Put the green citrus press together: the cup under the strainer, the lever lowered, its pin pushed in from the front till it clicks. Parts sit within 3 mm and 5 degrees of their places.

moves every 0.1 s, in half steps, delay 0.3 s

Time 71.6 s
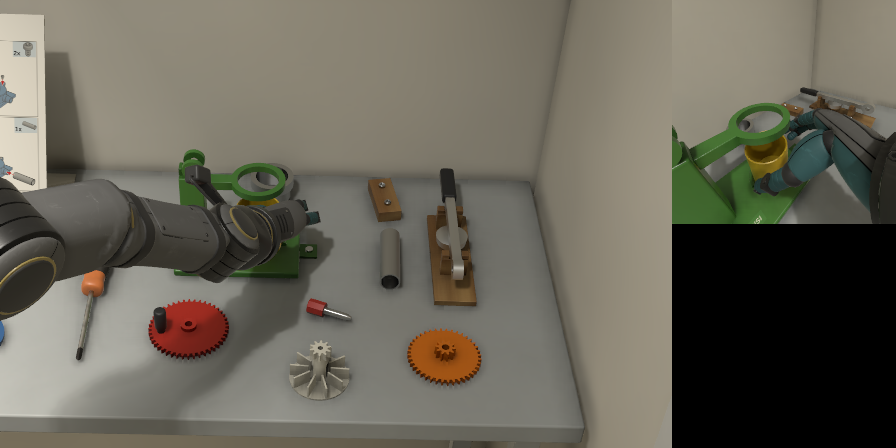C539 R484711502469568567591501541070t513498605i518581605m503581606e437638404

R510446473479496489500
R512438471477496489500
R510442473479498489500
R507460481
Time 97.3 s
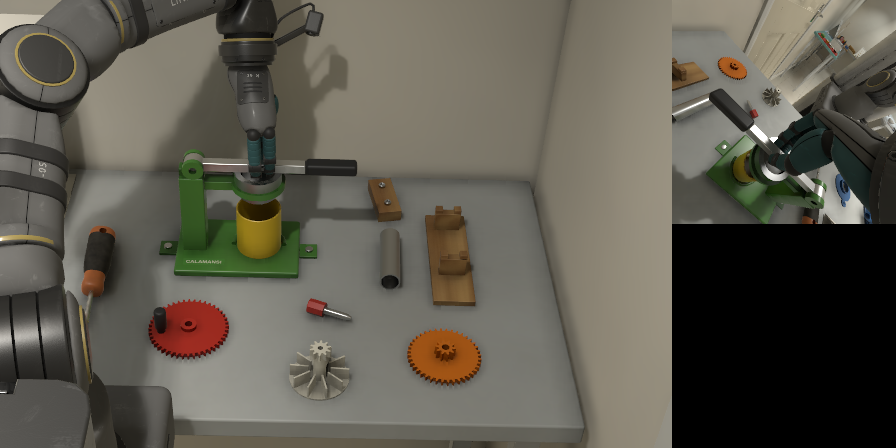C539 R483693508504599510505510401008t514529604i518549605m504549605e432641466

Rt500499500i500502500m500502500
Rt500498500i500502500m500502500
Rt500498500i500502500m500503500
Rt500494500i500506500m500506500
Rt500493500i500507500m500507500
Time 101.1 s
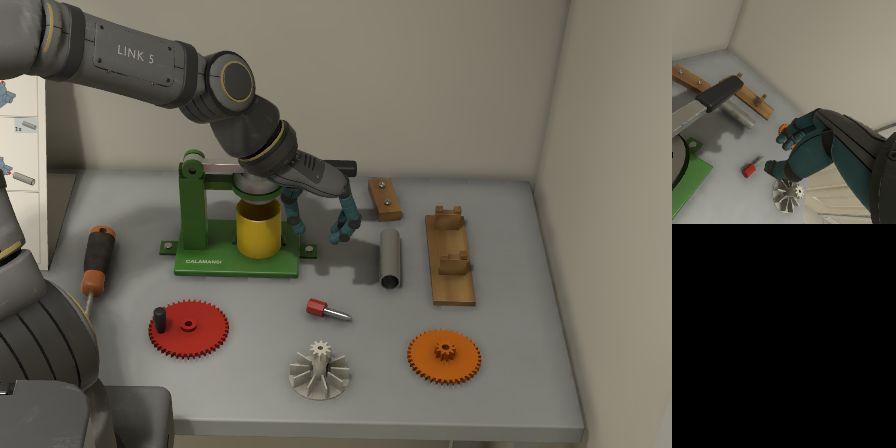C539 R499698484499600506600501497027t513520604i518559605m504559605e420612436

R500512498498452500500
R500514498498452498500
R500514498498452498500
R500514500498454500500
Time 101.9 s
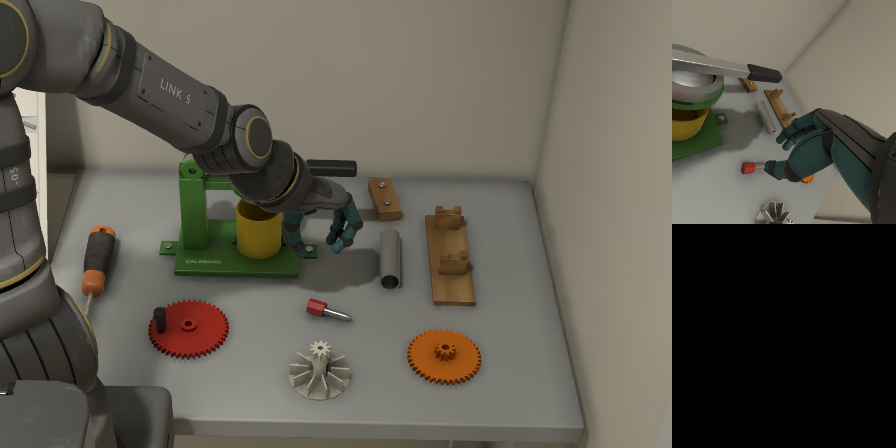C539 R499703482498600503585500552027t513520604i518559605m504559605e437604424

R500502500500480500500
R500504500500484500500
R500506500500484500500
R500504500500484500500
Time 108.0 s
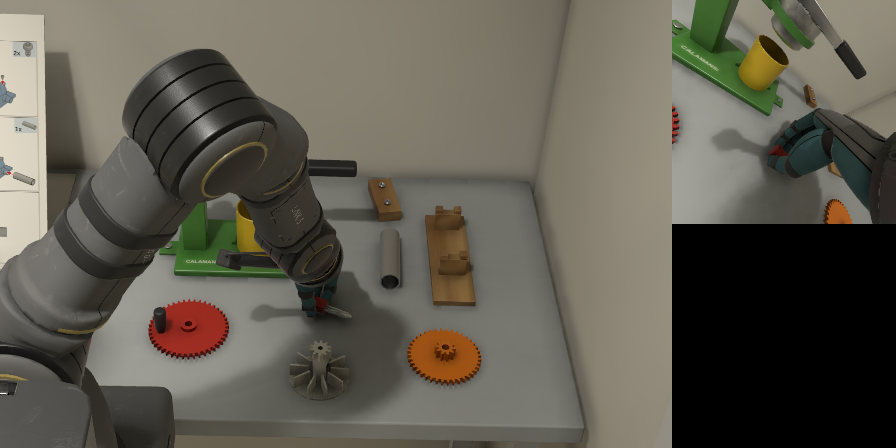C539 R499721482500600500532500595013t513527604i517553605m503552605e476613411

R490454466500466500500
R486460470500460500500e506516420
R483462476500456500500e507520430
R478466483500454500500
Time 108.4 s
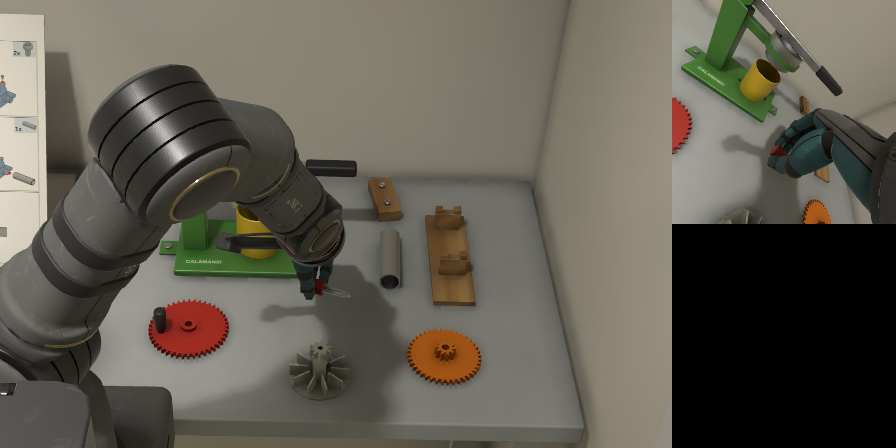C539 R497712477500600500519500598013t513527604i517553605m503552605e474612398

R476470487500454502500
R473472490500456502500
R473472492500456500500
R472472494500454500500
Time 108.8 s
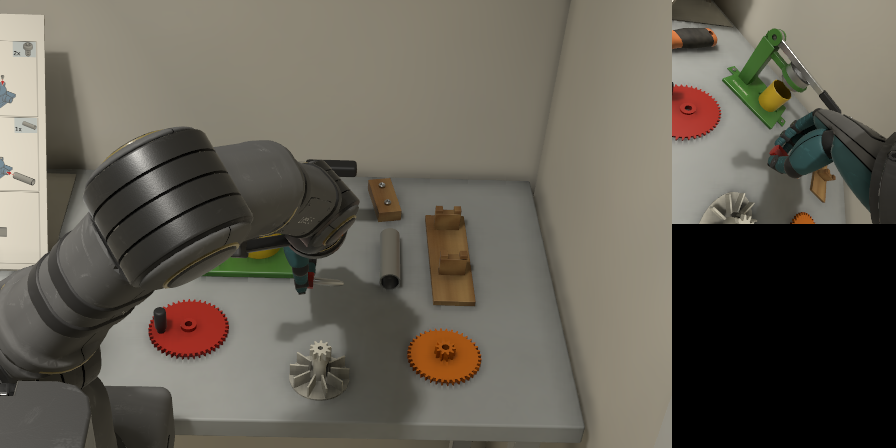C539 R494705474500600500491500600013t513527604i517553605m503552605e475615387

R472474496500454500500
R472476498500454502500
R470476500500454502500
R469478502500454500500
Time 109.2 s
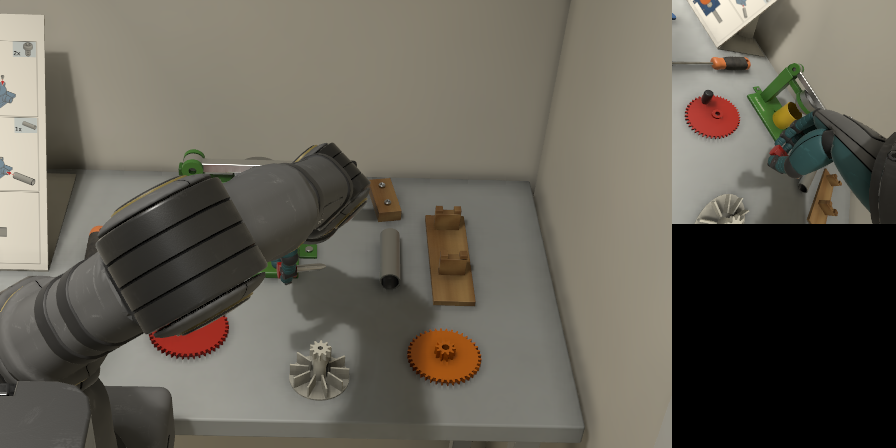C539 R489700472501600500464500593013t513527604i517553605m503552605e478620382

R469482506500456500500t500514495
R469484508500456500500
R468486512500456500500
R468488514498454500500
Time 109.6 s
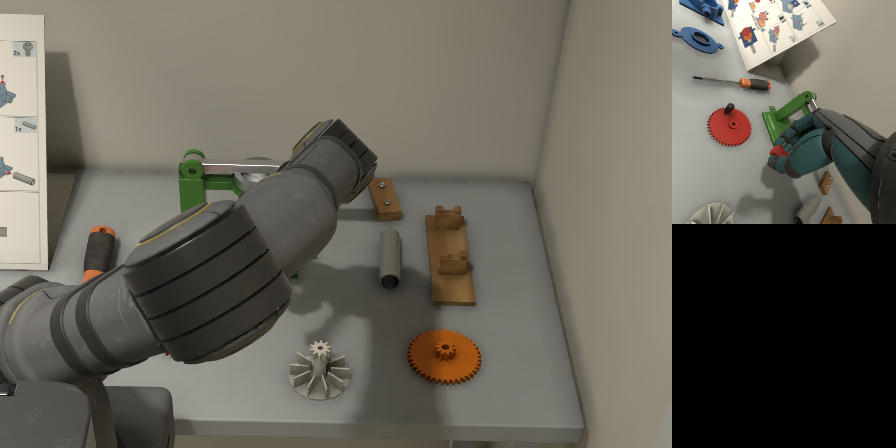C539 R484697472501600500440500580013t513527604i517553605m503552605e482623382

R468490516498454500500
R467494520500454502500
R467496522500454502500
R466498526500456500500
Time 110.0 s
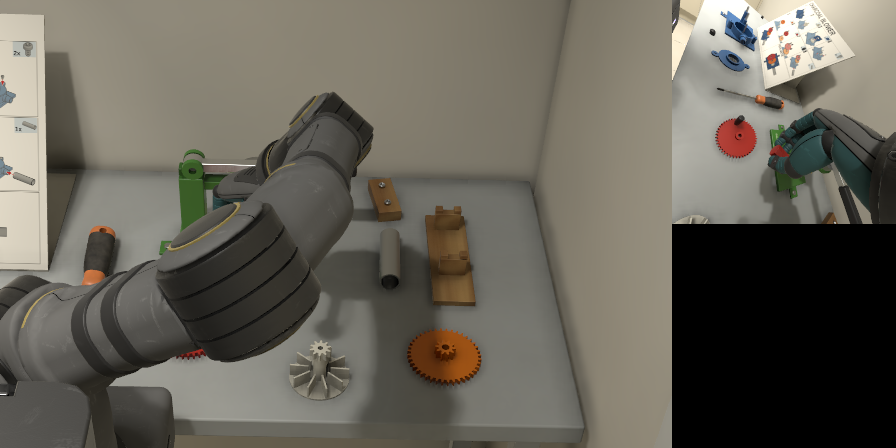C539 R478694474501600500420501560013t512527604i517552605m503552605e487626387

R464500528500456500500
R464500530500456500500
R464502530500454500500
R466502530500456500500
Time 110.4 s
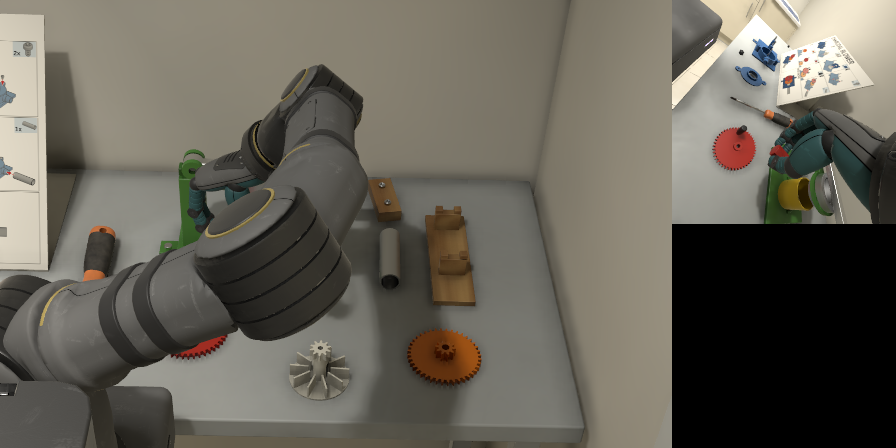C539 R472694478500600500407500536013t512527604i517552605m503552605e492629396

R468502528500460500500
R474500529500468500500
R479500534500474500500
R487500541500484500500
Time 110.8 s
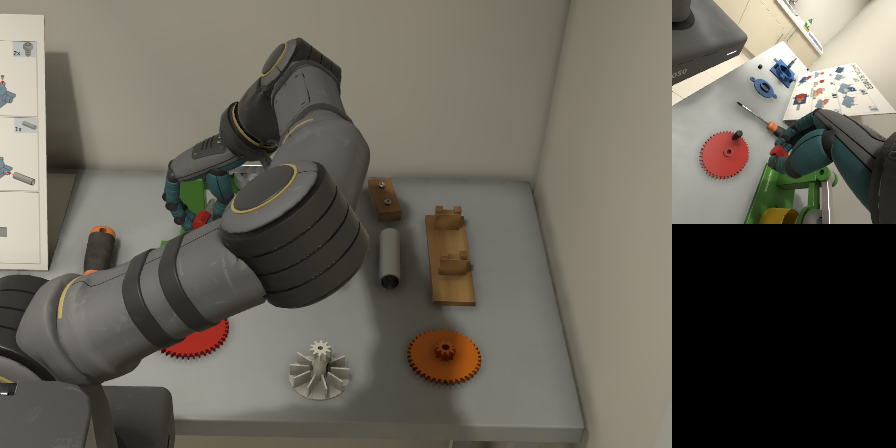C539 R466694483500600500400500509013t512527604i517552605m503552605e495632407

R492500543500492500500
R498500532
hold
hold
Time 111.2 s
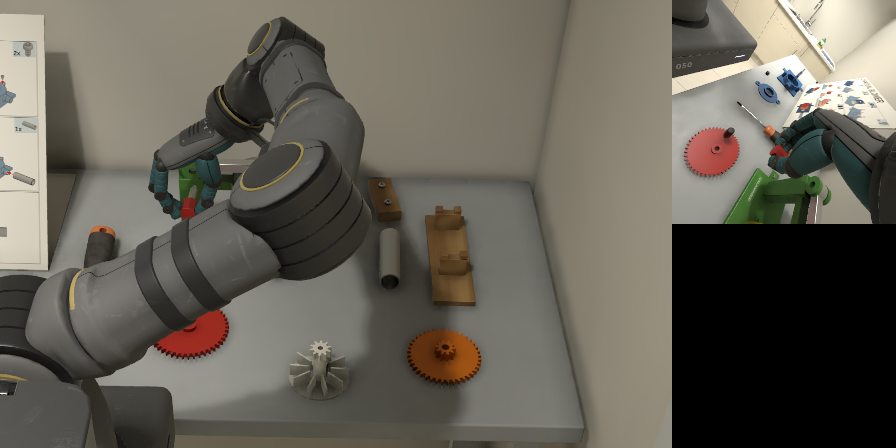C539 R463694489500600500400500497013t512527604i517552605m503552605e495635417

hold
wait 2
R500500500500498500500
hold
hold
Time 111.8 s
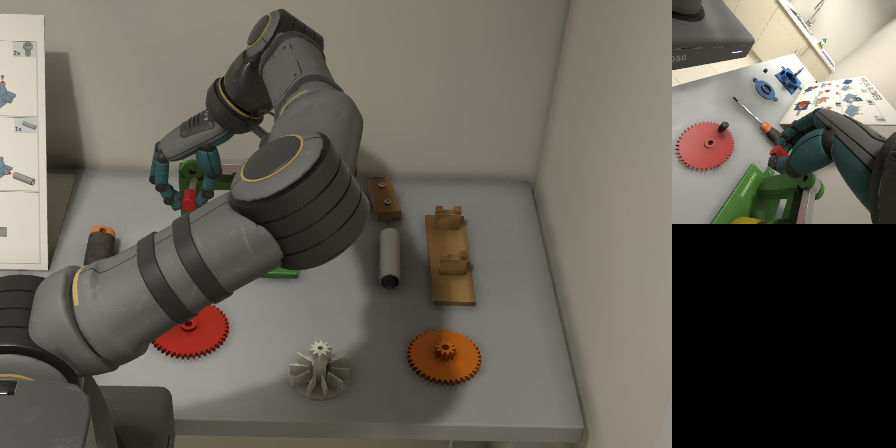C539 R463694491500600500400500497013t512527604i517552605m503552605e495635418

hold
R499498504504500501500
R497496506510496499500
R497494508510496499500
R498496512508496499500
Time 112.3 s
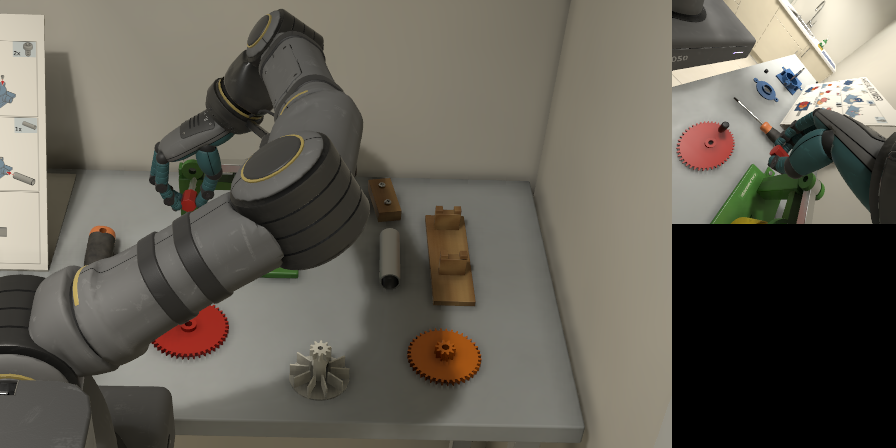C539 R463694491500600500400500496013t512527604i517552605m503552605e495635419

R500498514
R500500516
R500500514
R500500514
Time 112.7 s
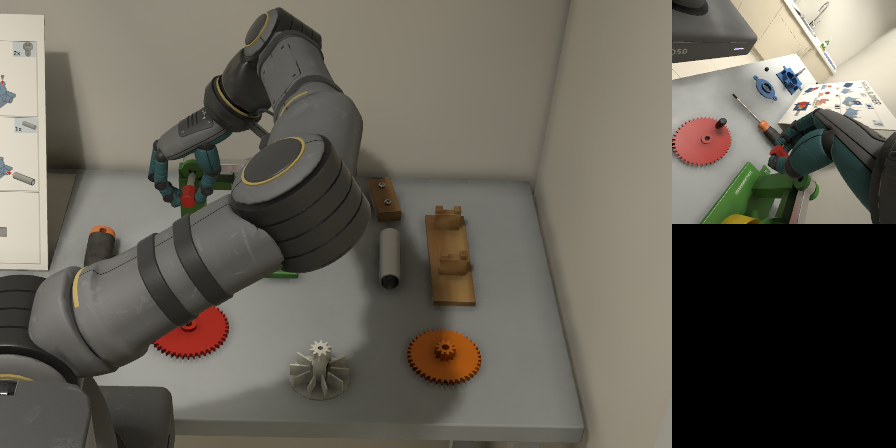C539 R463694493500600506400501494013t512527604i517552605m503552605e495635418

R499500510
R499500506t500514496m500493497
hold
hold
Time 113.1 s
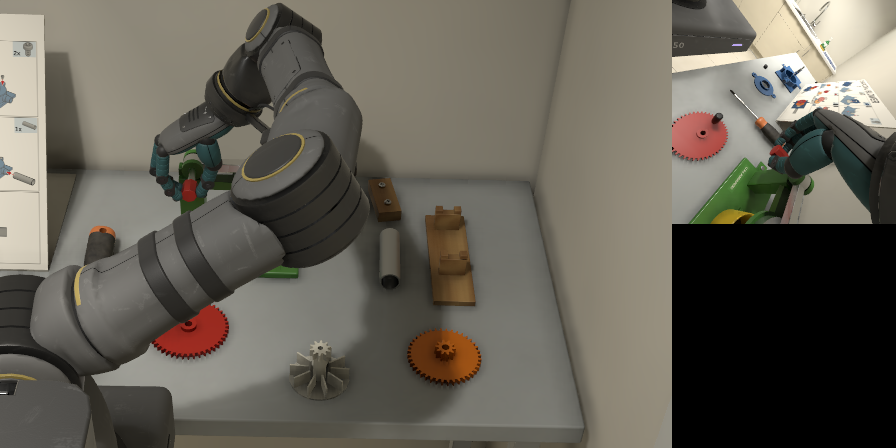C539 R463694495500600506400501494013t512527604i517552605m503552605e495636421

R500498502
Rt501515495m501493497
R499498504t502524490i500486495m501490495
R501500508t502526489i500485494
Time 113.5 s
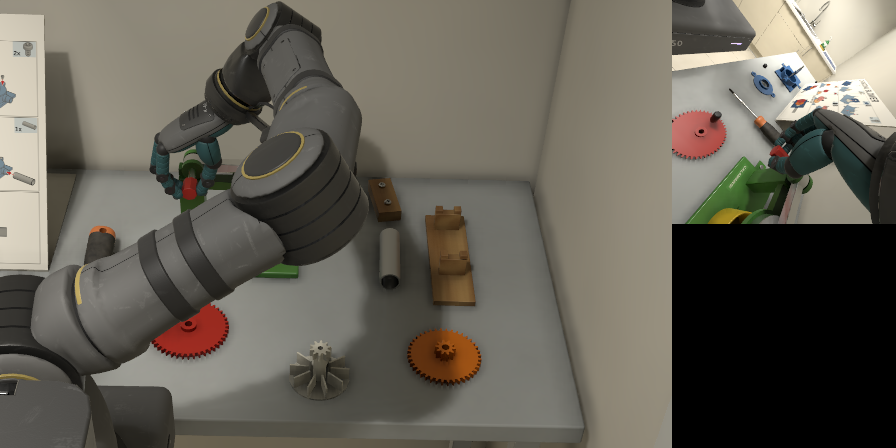C539 R463694496500600506400501494013t512526604i517552605m503552605e495636421

R500500514i500484494m501489495
R500500516
R498500518
R497500520
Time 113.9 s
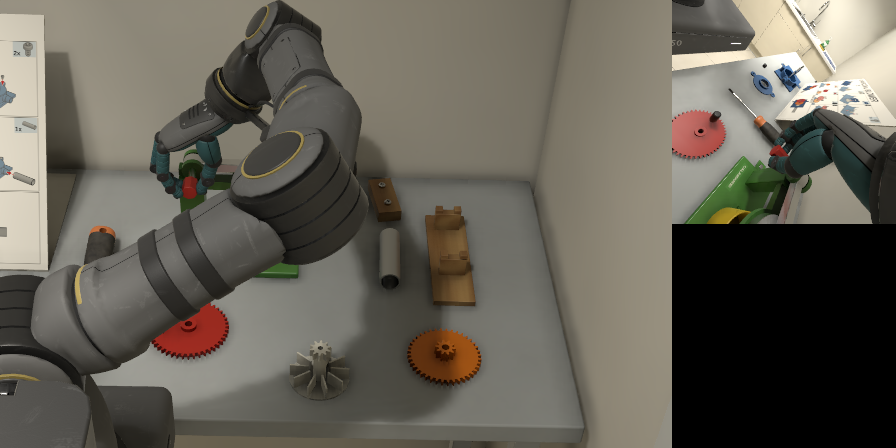C539 R463694496500600506400501494012t512527604i518552605m503552605e495636422

R499500520
R500500518
R499498520500500500500
R500500502
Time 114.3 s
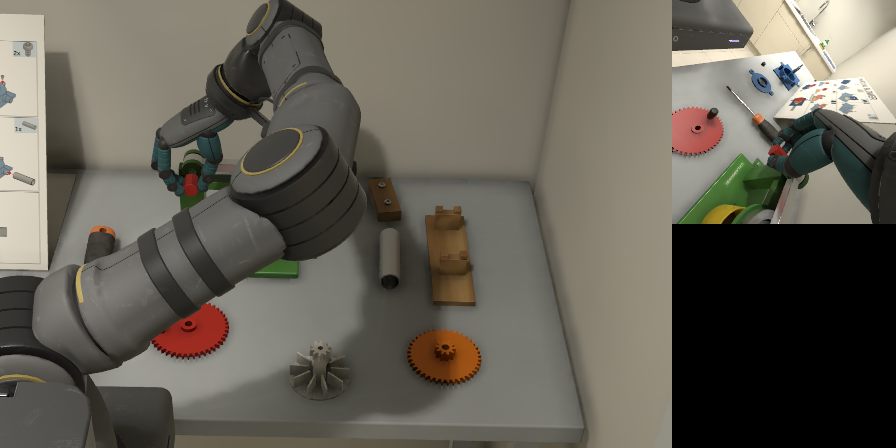C539 R463694499500600506400500494012t514527604i520551605m504551605e495637424

hold
hold
hold
hold
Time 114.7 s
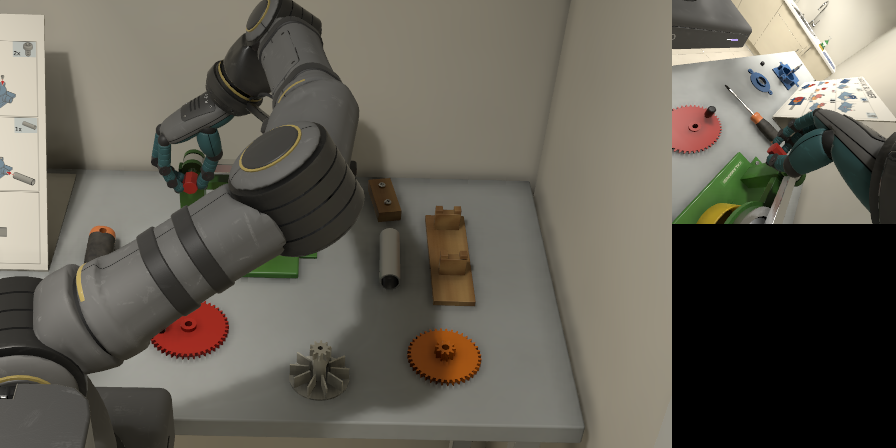C539 R463694499500600505400500494012t515527604i521551605m504551605e495637424

hold
Rt499522491i497488495m500491496
Rt499508498i499495499m500497499
Rt500499500i501500500m500501500
Rt500499500i501501500m500501500
Rt500498500i500502500m500502500
Rt500498500i500502500m500502500
Rt499495500i500505500m500505500
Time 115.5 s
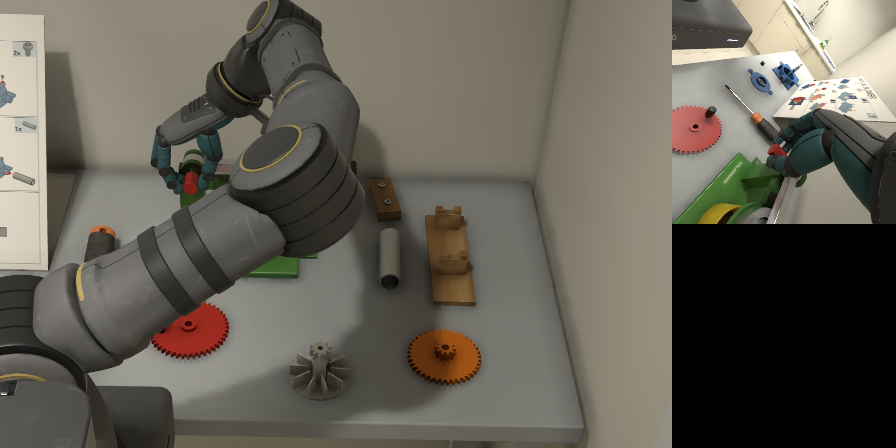C539 R462694499500600506400500494016t515525605i521553605m504553605e495637424

Rt499493500i499507500m500507500
Rt499495500i498505500
Rt499497500
Ri498501500
Rt499500500
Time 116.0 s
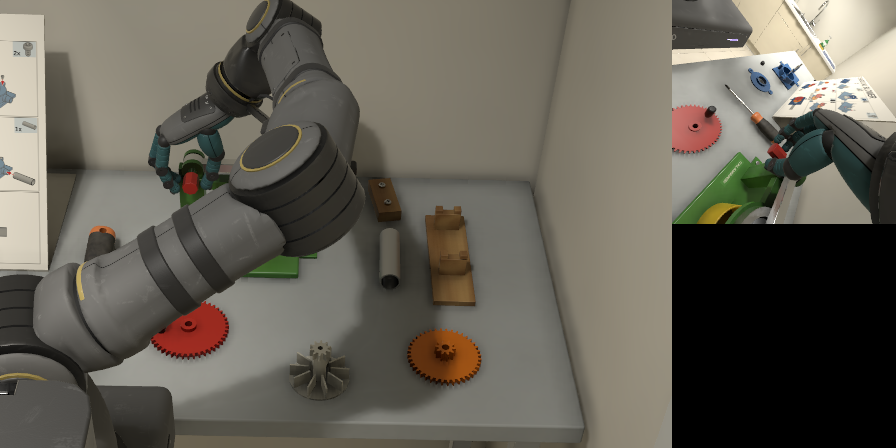C539 R463694499500600506400500494027t514519605i520559605m504558605e495637424

hold
R500498488
R499500474
R503500464
R505500462
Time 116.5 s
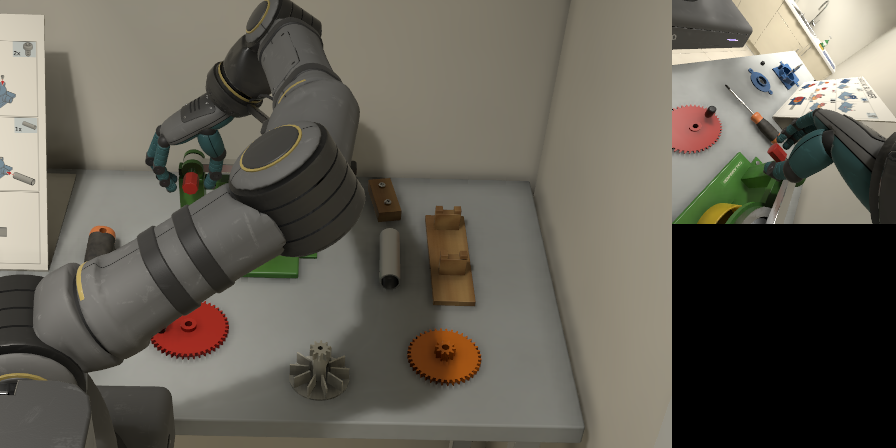C539 R463694499500600506400500494030t513518605i518561605m504561605e495637424

R516500472
R524500483
R529500498
R525500509
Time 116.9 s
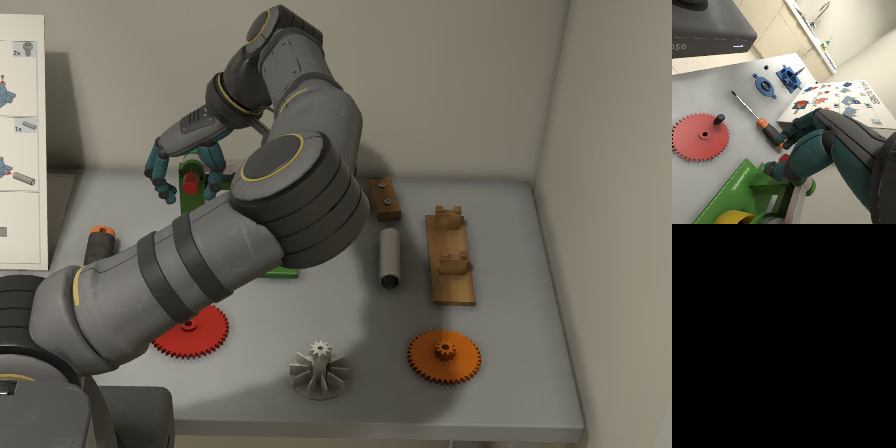C539 R464694493500600506400501494030t513518605i518561605m504561605e495635418

R514500516
R506500519
R501500520
R499500520
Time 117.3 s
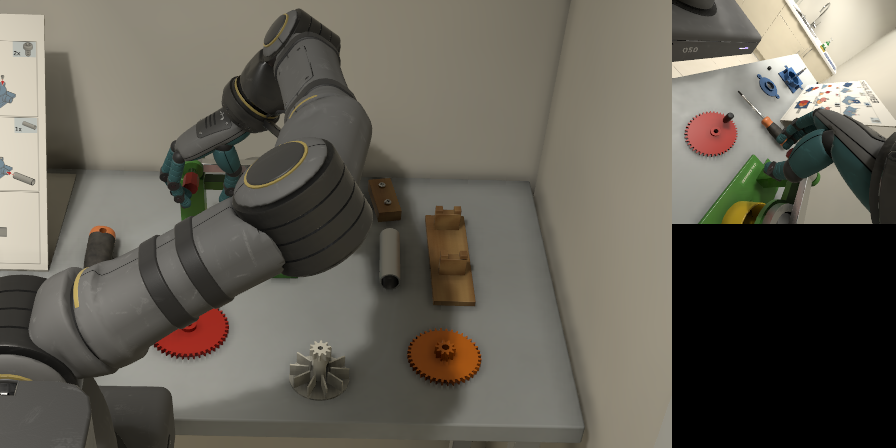C539 R468694493500600506400500494030t513518605i518561605m504561605e496636418

R501500524
R498500528
R500500532
R498500534m496497499
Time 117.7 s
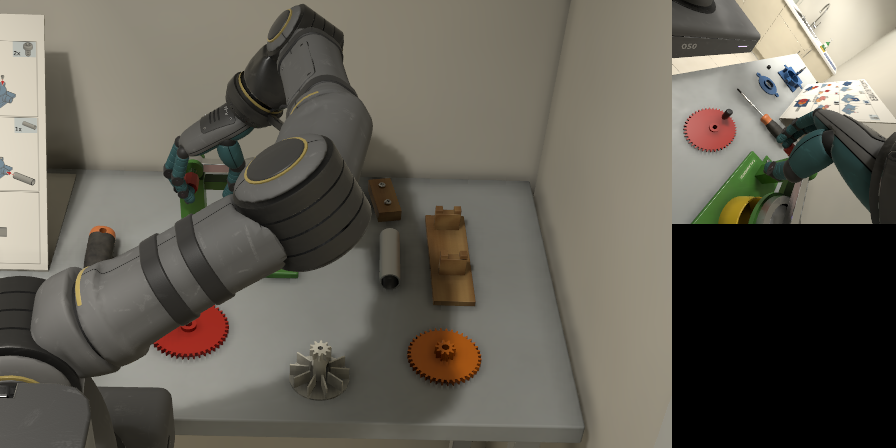C539 R468694495500600505400500493031t513518605i518561605m506562606e496637421

R498500532m494496499
Rm494495499
Rm495496499
Rm495496499
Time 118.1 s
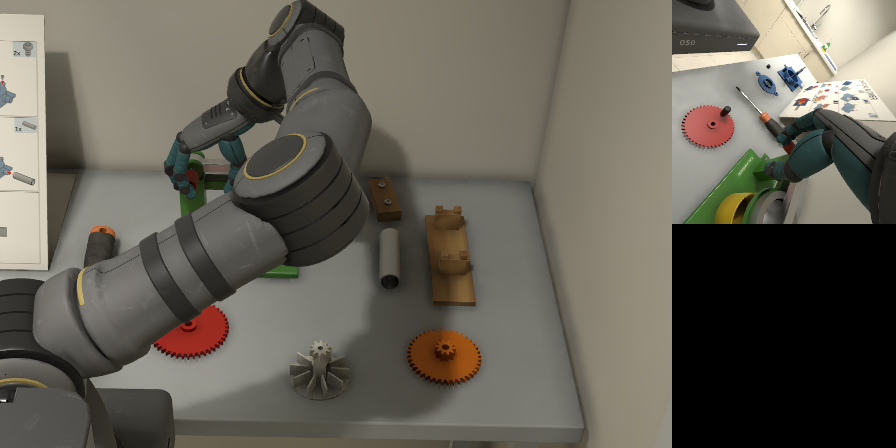C539 R468694498500600504400500492031t513518605i518561605m507562605e495638424

Rm495495499
R500500514t500498500i500502500m494497499
R501500496t500492500i500508500m493504499
R501498474502504500500t500490500i500510500m493508499
R501492450m493509499
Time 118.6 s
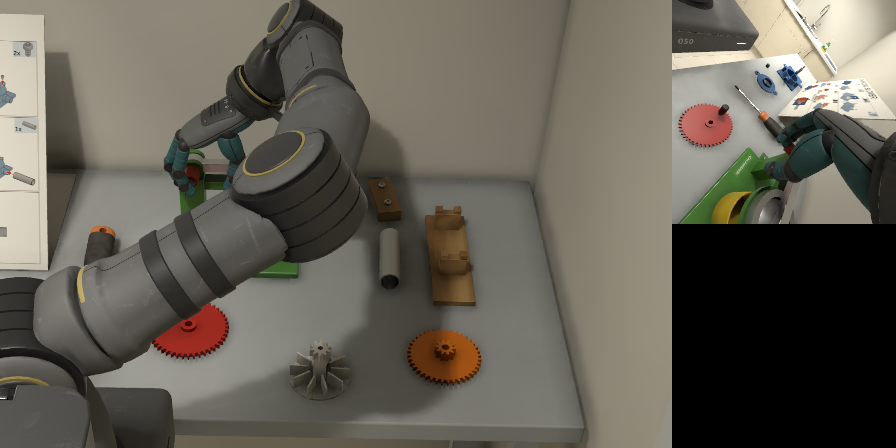C539 R468694498500600504400500492031t513518605i518561605m505562605e495638424

R499482427500500500500m494508500
R499470415m502503501e499476417
R499462415m505501501
R500462425m506499501
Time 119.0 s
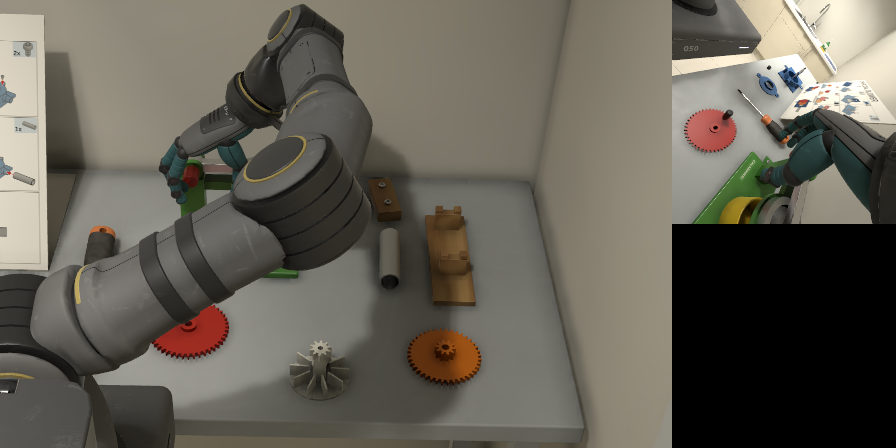C539 R468693490500600505400500493049t513509605i518570605m497570604e496635416

R500466439498498500500
R501478462
R500490482
hold
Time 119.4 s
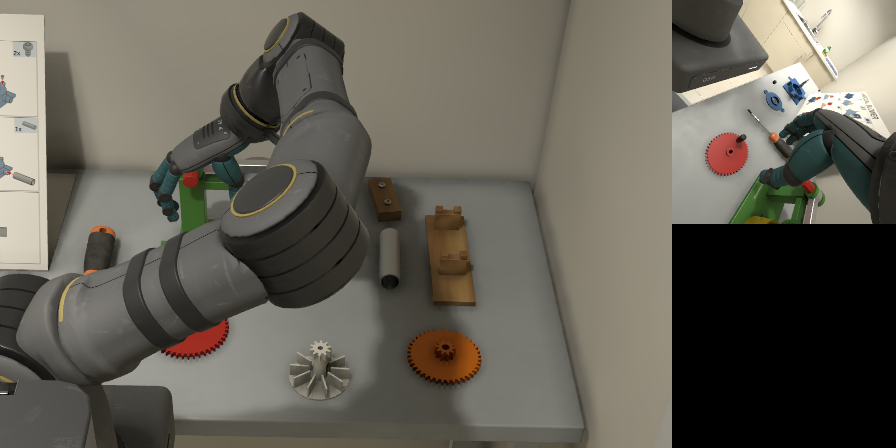C539 R468686477500600506400501492050t513508605i518571605m503571606e494631402

hold
hold
hold
hold
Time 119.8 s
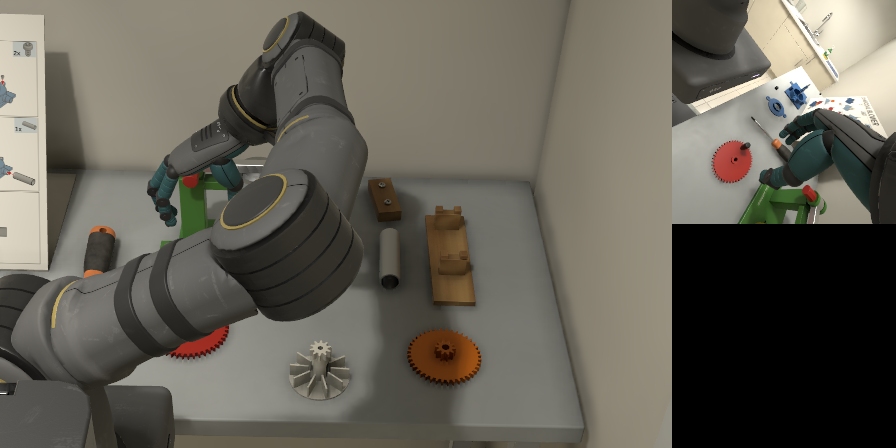C539 R468685474500600505400501492050t513508605i518571605m503570606e493630400

hold
hold
hold
hold
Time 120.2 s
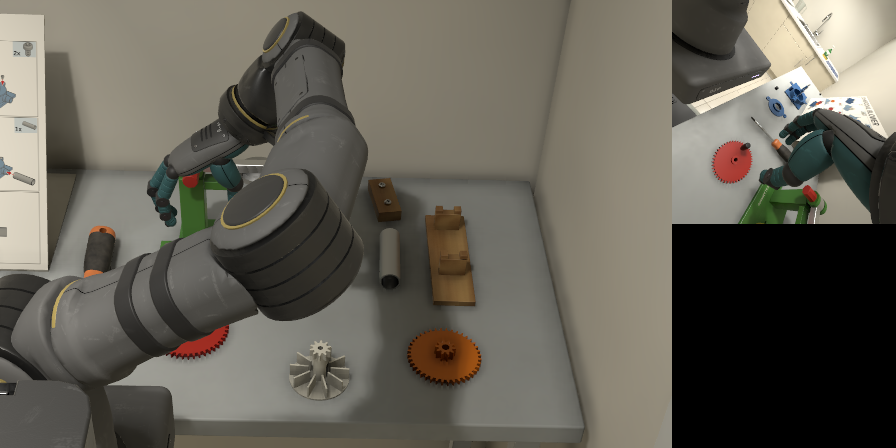C539 R468685474500600505400501492050t513508605i518571605m503570606e493630400

hold
hold
hold
hold
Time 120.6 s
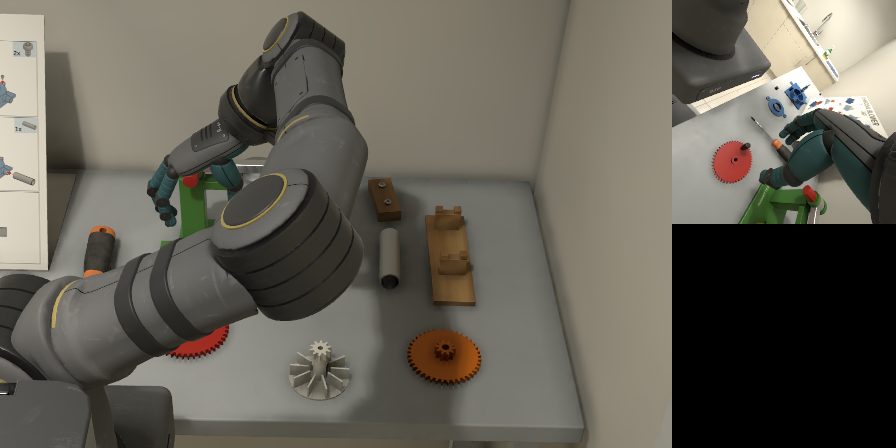C539 R468685474500600505400501492050t513508605i518571605m503570606e493630400

done
